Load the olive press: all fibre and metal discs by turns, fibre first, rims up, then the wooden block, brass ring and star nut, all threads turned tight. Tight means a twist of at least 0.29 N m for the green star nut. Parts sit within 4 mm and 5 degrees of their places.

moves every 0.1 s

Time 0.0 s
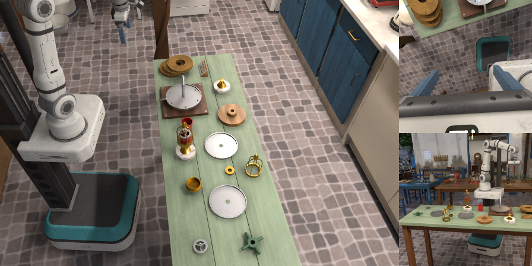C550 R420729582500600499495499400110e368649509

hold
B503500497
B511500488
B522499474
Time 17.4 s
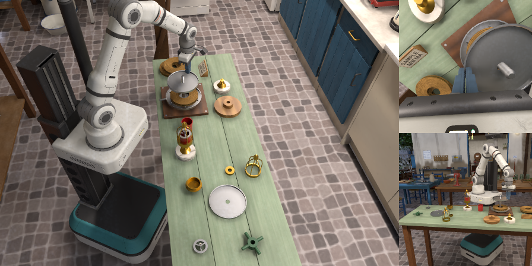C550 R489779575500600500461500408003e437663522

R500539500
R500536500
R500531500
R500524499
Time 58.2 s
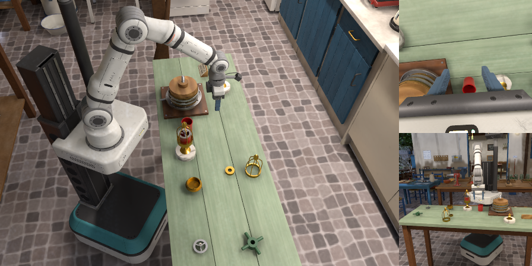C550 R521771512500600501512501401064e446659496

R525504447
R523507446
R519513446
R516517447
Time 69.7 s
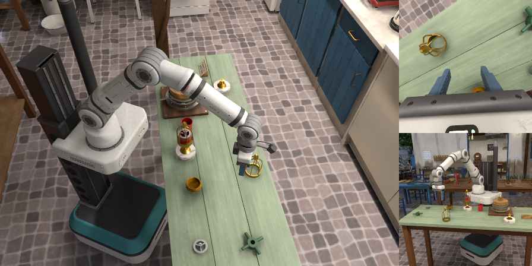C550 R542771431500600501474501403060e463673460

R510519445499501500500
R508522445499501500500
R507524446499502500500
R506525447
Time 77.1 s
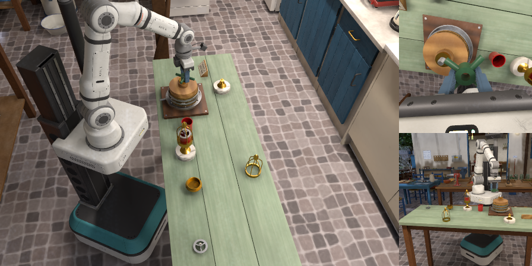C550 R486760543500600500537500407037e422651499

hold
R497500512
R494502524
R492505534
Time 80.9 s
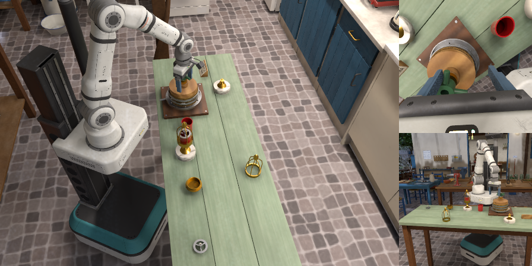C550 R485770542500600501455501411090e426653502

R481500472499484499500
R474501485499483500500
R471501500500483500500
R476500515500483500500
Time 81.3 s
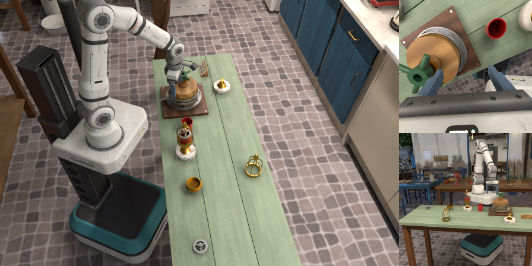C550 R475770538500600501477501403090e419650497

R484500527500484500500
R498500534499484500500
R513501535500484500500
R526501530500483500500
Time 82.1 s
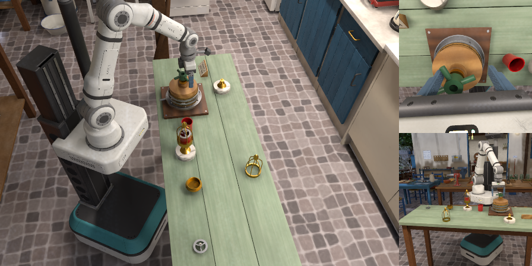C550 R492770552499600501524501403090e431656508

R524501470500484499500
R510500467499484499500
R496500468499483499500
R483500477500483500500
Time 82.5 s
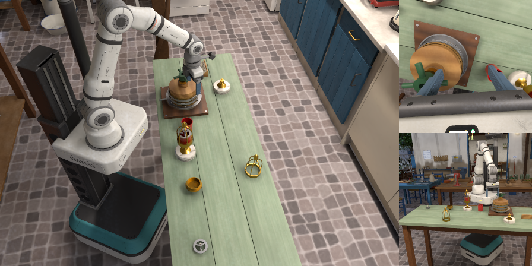C550 R495771540500600500545500411090e432655503

R473500489500484500500
R470500505500484500500
R472500519499483500500
R482501531499483500500
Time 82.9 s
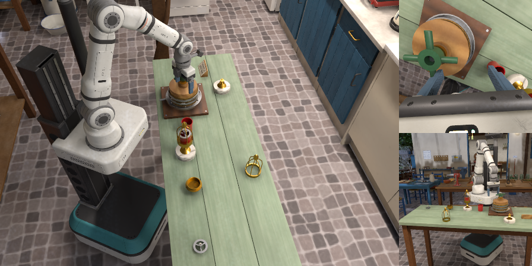C550 R484771543500600500565500424089e426652501

R493501539500483500500
R507501541500484500500
R521500537500484500500
R532500528501484500500
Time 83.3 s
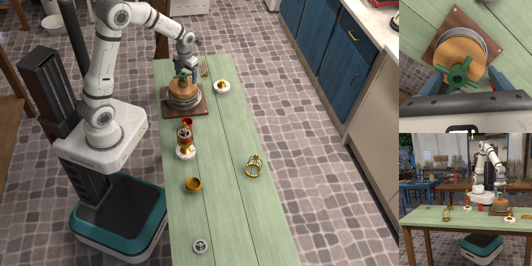C550 R488771558500600499581500441090e430656509

R539501515501484500500
R539501500501484500500
R534501486500484500500
R522500476500483499500
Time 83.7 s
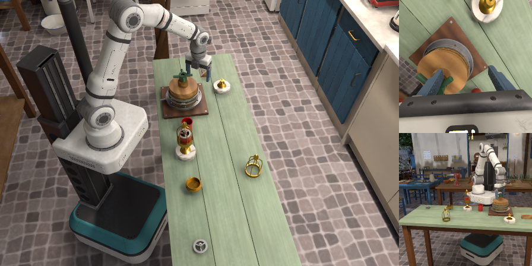C550 R503771557499600500592501461090e440660513

R508500471500483499500
R493500473500484499500
R480500479500484500500
R470500490499483500500
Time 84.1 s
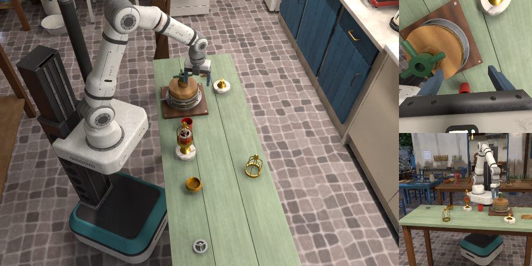C550 R499771547499600501599501483090e437658507

R464500505499483500500
R467500520500484500500
R473500532500484500500
R486500540500483500500
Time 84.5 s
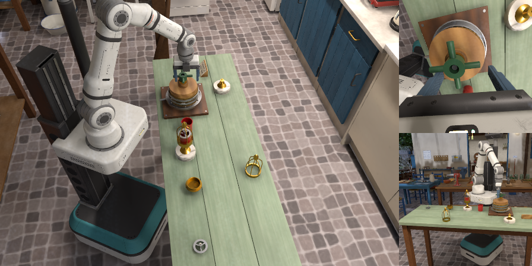C550 R487771556500600500600500506089e431655508

R499501544500483500500
R513501539500484501500
R525501531500484500500
R531500517500484500500
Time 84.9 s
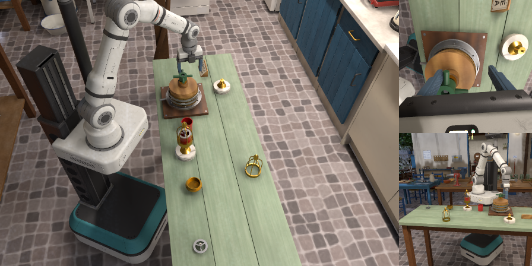C550 R493772570500600499596500529090e436660517

R533500504501484500500
R528500489501484500500
R519501477500484499500
R504500471500483499500
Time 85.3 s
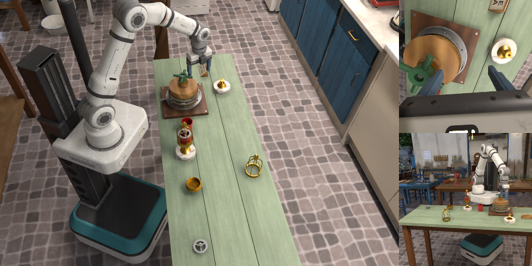C550 R503772565500600500586501550090e442663518

R489500471500483499500
R476500477500484500500
R465500486500484500500
R460500500500483500500
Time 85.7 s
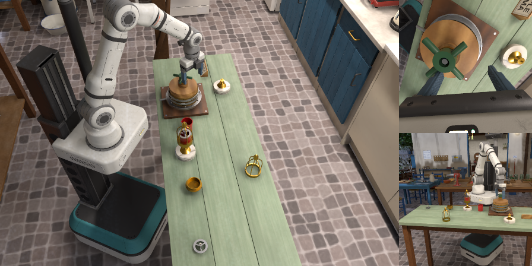C550 R492772557500600500573500569089e436658512

R459500515499483500500
R470500514499487500500
R486500497
R498500485
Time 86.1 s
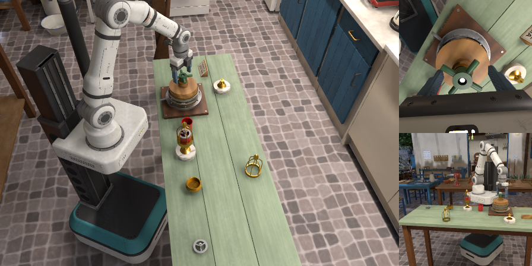C550 R482772559500600499561500579090e429656511

hold
R501500498
R500500500
hold
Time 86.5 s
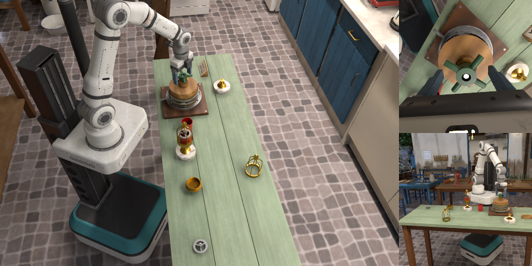C550 R483772558500600500562500579090e429655510

hold
hold
R500500500500500500460
R500500500500500500460
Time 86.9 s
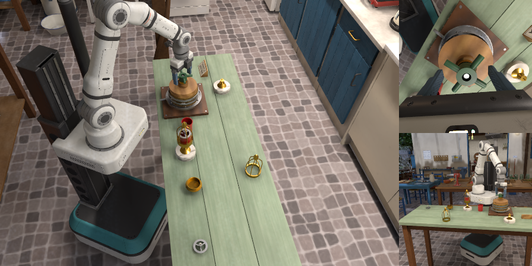C550 R483772558500600500562500579087e429655510

R500500500500500500460
R500500500500500500460
R500500500500500500460
R500500500500500500460
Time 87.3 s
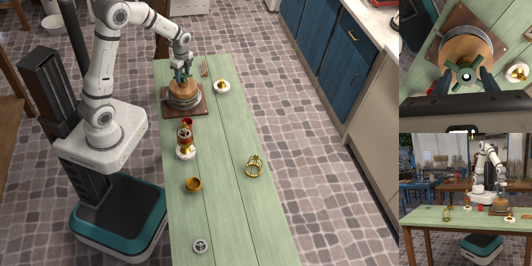C550 R483772558500600500562500579051e429655510

R500499500500500500460
R500499500500500500460
R499500499500500500462
hold
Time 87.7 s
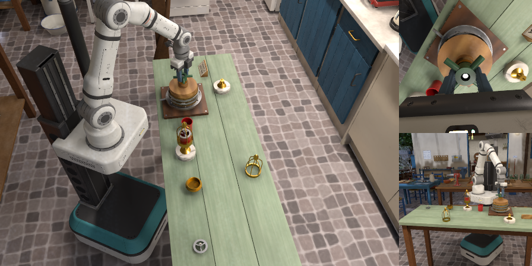C550 R483772558500600500562500579037e429655510

R498500499500511500500
R498500499500530501500
R498500499501546501500
R498500499501552501500
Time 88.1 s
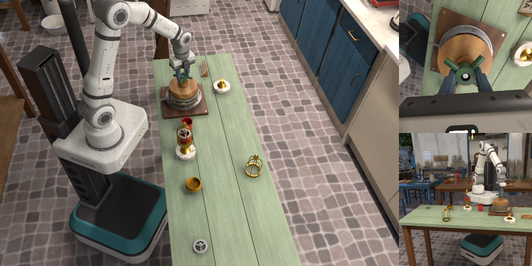C550 R483772558500600499589500545037e429655510

R498500499501553501500
R499499499501553500500
R499499499501553500500
R499499499501553500500
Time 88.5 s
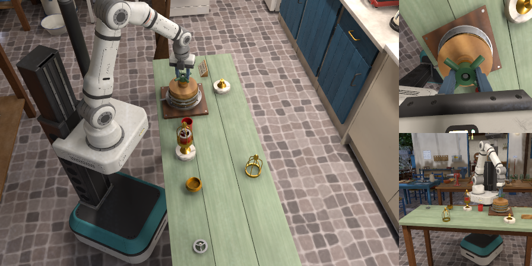C550 R483772558500600499597500474037e429655510

R499499499501553500500
R499499499501553500500
R499499499501553500500
R499499499501553500500
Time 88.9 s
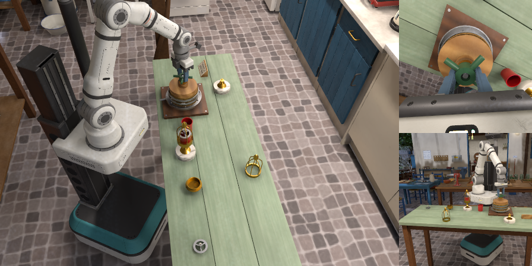C550 R483772558500600499554499416037e429655510

R499499499501549500500
R499499499501540500500
R499499499501527500500
R499499499501515500500
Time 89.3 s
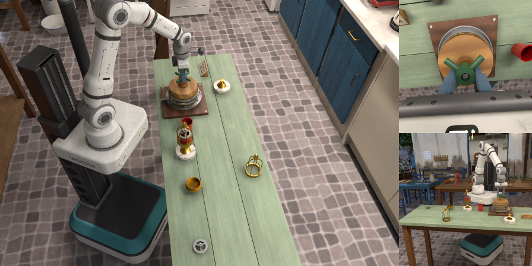C550 R483773558500600499511499401037e429655510

hold
hold
R499499499501503500529
hold
hold
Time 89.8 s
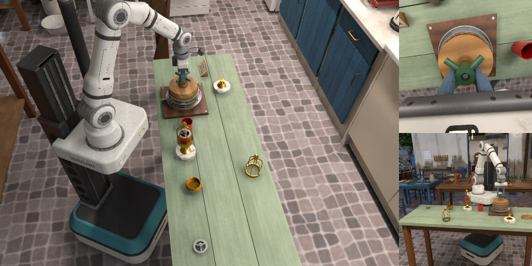C550 R483773558500600499509499400043e429655510

hold
hold
hold
R499498500
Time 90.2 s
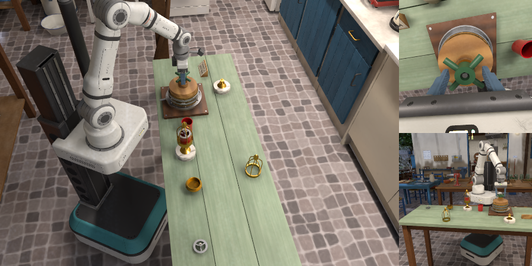C550 R483772558500600500507500400066e429655510

R499488500
R500477500
R500463500
R500453500
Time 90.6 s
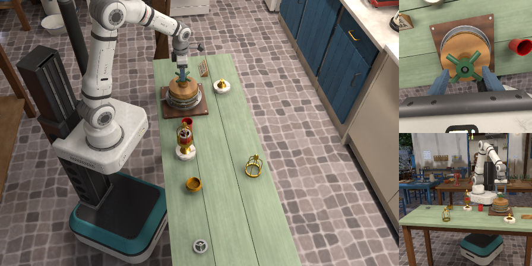C550 R483764558500600500507500400066e425653506

R500447500
R500447500
R500457500
R500469500
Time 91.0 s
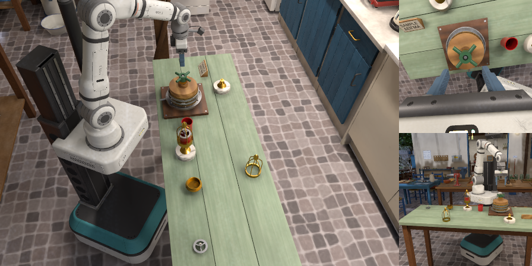C550 R483744558500600500507500400066e418651500

R500483500
hold
hold
hold
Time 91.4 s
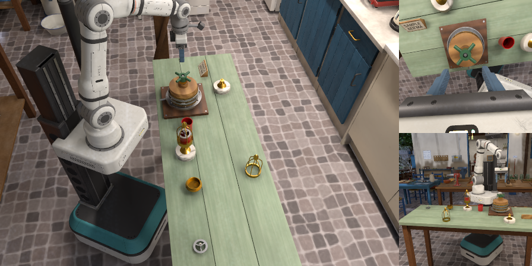C550 R483740558500600500507500400066e417650499

hold
hold
hold
hold
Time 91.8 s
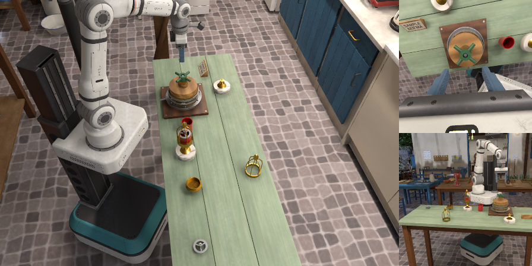C550 R483740558500600500507500400066e417650499

hold
hold
hold
hold
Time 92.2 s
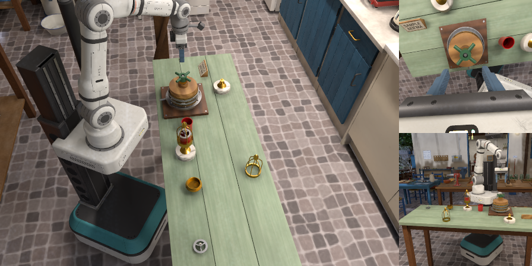C550 R483740558500600500507500400066e417650499

done
